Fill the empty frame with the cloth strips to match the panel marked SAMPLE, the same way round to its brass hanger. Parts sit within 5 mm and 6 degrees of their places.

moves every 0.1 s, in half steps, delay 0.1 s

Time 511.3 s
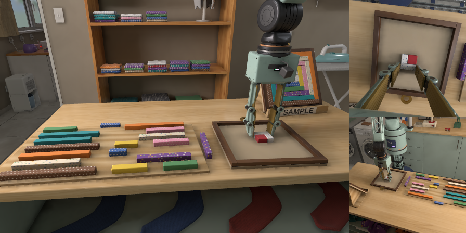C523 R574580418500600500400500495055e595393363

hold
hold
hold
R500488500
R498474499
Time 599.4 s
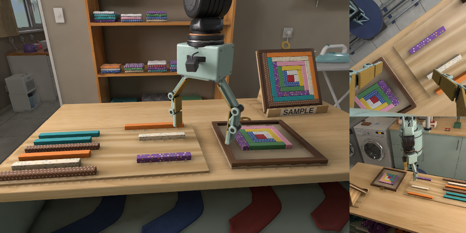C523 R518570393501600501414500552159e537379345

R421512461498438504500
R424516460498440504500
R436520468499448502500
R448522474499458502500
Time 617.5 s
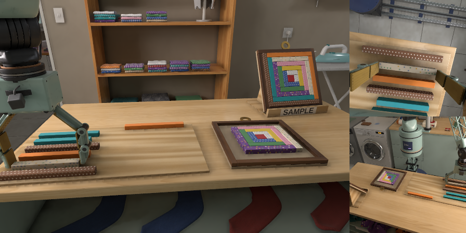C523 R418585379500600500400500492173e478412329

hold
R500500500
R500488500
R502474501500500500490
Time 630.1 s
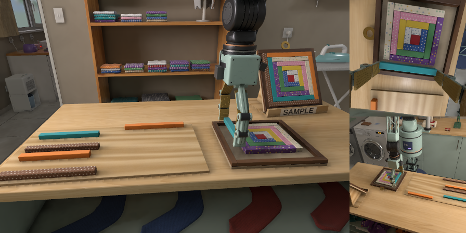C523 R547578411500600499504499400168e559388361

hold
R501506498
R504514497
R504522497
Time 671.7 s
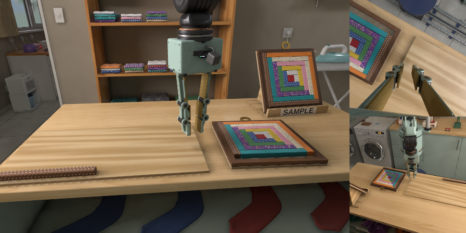C523 R510567398501600501413501451030e535380345

R384502460498456504500
R385502458498456504500
R385500458498456504500
R382500459498456504500
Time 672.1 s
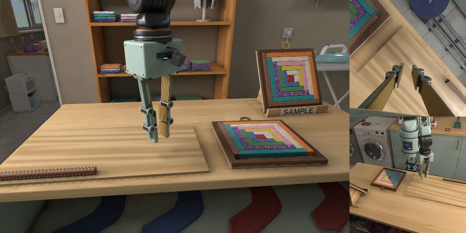C523 R485567389502600501434502425030e519382338

R385500458498456504500
R385502458498456504500
R383502457498456504500
R383502457498456504500
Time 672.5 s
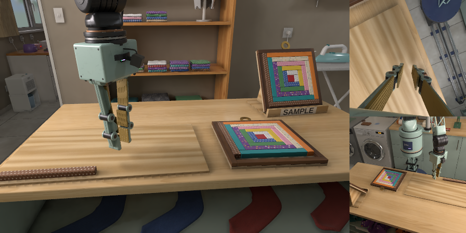C523 R460568380502600500462501408030e504386330

R385504458500456504500
R384508460500456504500
R386512460498458504500
R402516464498464504500
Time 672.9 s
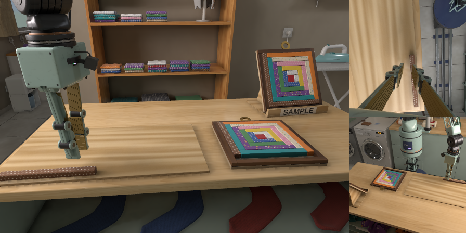C523 R436569371502600500494500400030e490392323

R422516472500472504500
R454512484500482504500
R479510494500492504500
hold
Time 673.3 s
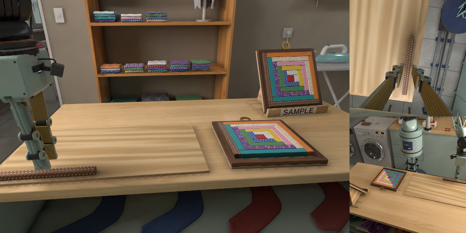C523 R424572367502600501509500400030e483397320

hold
hold
R500500500499500502500
R500500500
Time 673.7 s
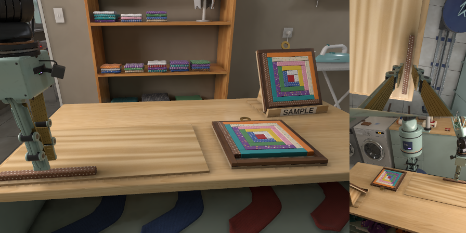C523 R424572367500600500509500400030e484397320

hold
hold
R499508502
R499518502
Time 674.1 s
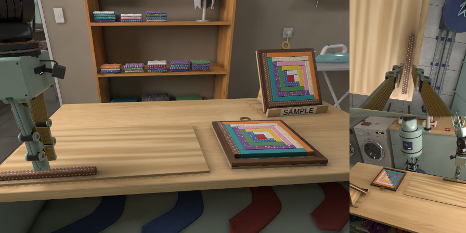C523 R424572367500600500509500400030e484397320

R500526500
R503526499
R500520500
R499514502
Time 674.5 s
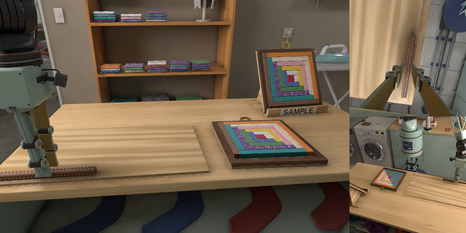C523 R424578367500600500509500400030e482401322

R500508500
hold
hold
R500500500500500500481
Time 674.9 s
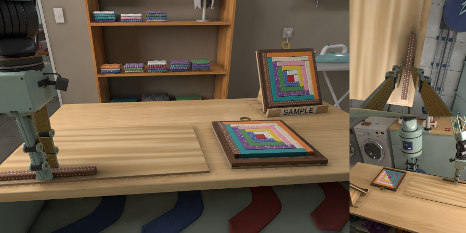C523 R424579367500600500509500400030e482401322

hold
hold
hold
R500498500
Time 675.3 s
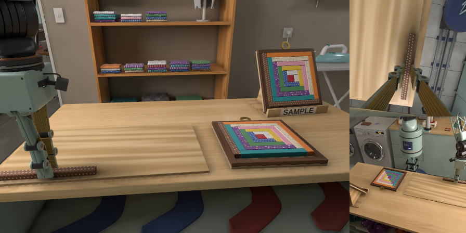C523 R424579367500600500509500400018e481401322

R500486500
R500472500
R506460501
R521456502
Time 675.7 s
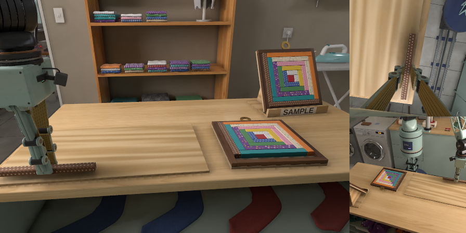C523 R425574367500600500509500400018e484398321

R557460506
R594468509
R617480512498502499500
R628488513
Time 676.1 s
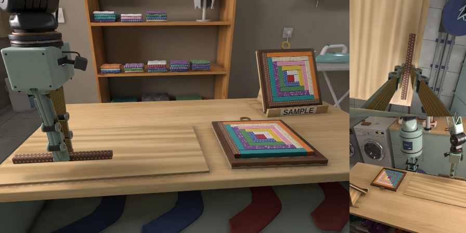C523 R442567369499600501508501400018e495387322

R630496514
R628500513
R628500513498502495500
R628500513
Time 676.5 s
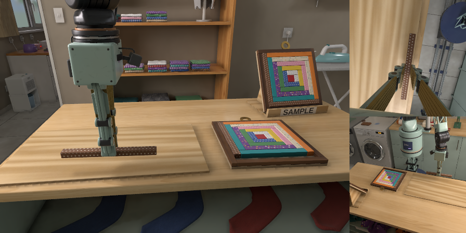C523 R470566372498600500507500400018e510379327

R630500514
R630502514
R630500514500502496500
R628500513
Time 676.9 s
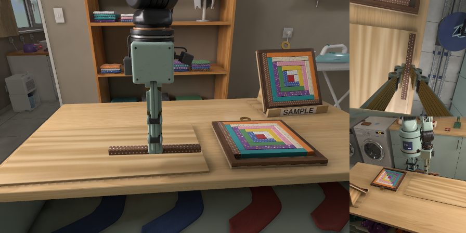C523 R498566375498600500507500400018e526374333

R628500513
R627500514
R629500515500502496500
R630502514
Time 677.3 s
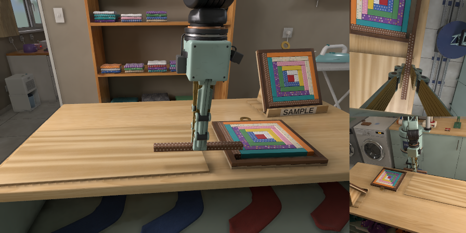C523 R525566377498600500506501400018e544371339

R630504514
R630506514
R630510514498502495500
R625516514
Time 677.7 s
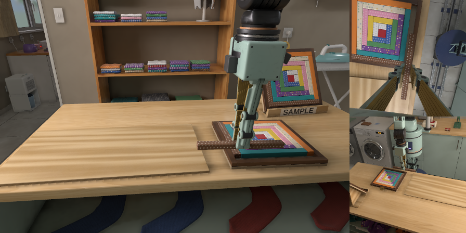C523 R553567380498600500505500400018e563370345

R608518512500502496500
R585520509
R554516505
R525514504
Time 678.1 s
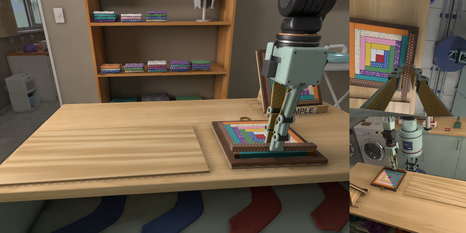C523 R571571382498600500504500400018e576373350

R506506501
hold
hold
hold
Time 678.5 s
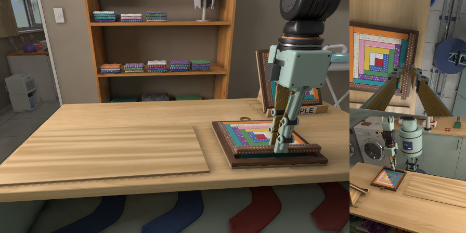C523 R572571382500600500504500400018e576373350

R500508500
R502514501
R501516503
R501514503
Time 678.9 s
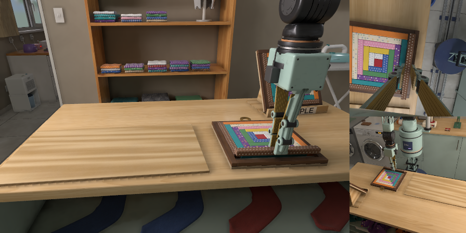C523 R572574382500600500504500400018e576375352

R499510502
R498506504
hold
R501500503
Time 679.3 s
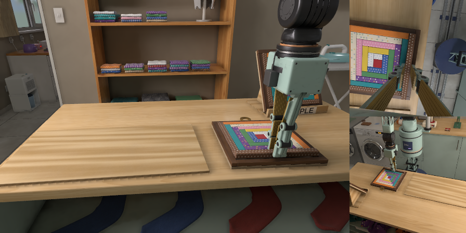C523 R572575383500600500504500400018e575376354

R501500503
R501500503501500503500
hold
R502502501501500503500
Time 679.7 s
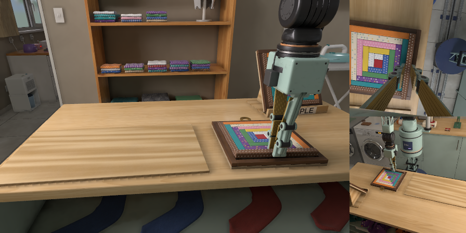C523 R572575383499600500504501400018e576377354

R503502499499500502500
R504502500
hold
hold
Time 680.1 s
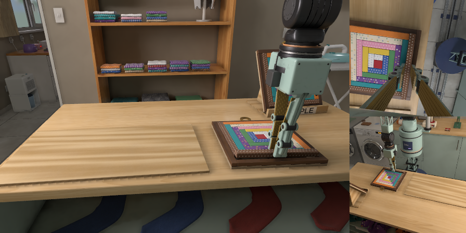C523 R573576383498600500504500400018e577377354

R500502500501500498500
R500504500
R498504499500500496500
hold
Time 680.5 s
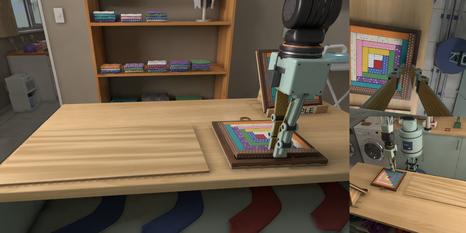C523 R573576383499600500505500400018e577377354

R498502499
R501500498500500500510
R500500500500500500507
hold
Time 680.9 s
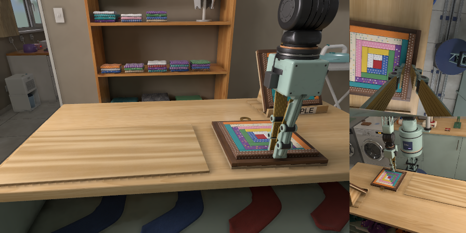C523 R573576383500600500504500400028e576377354

hold
hold
hold
hold
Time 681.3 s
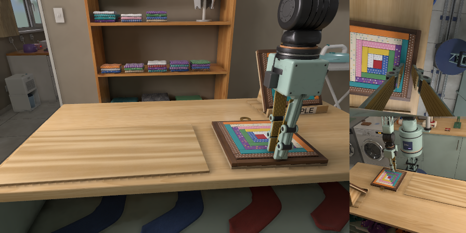C523 R573576383500600500505500400026e576377354

hold
hold
R500466500
R500428500
R496392504
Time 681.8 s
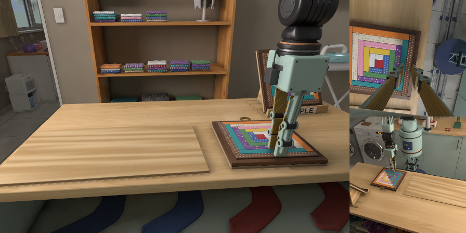C523 R573569383500600501505501400026e576372349

R487384516499500502540
R468396542497500501540
R451418567498500499540
R444452577498500499540
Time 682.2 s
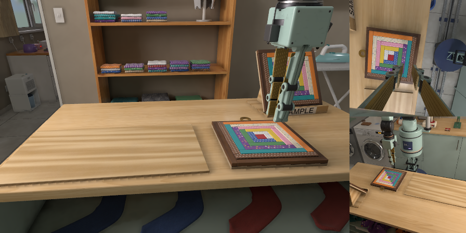C523 R567547391500600501504501400043e575359334

R453474563497500501540
R470490541499500502540
R485500521502500501540
R495500506504500502534
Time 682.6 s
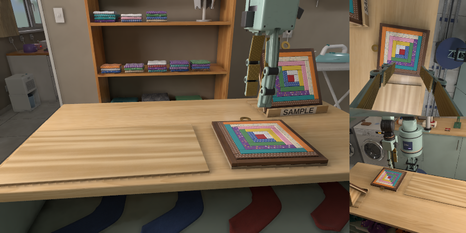C523 R560543401501600499504499400100e571362336

hold
hold
hold
hold
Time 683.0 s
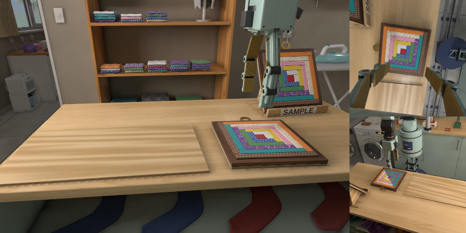C523 R560543401500600500504500400120e571361335

hold
hold
hold
hold
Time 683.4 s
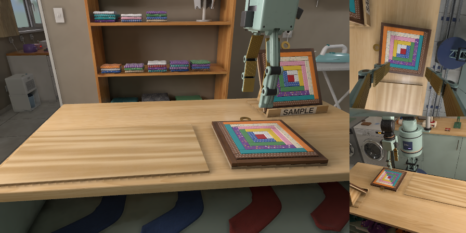C523 R560543401500600500504500400120e571361335

hold
hold
hold
hold
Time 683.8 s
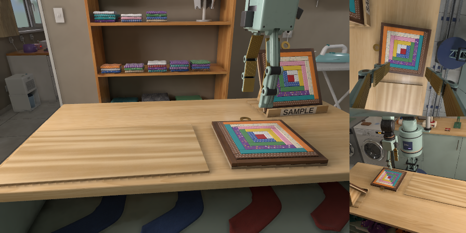C523 R560543401500600500504500400120e571361335

done
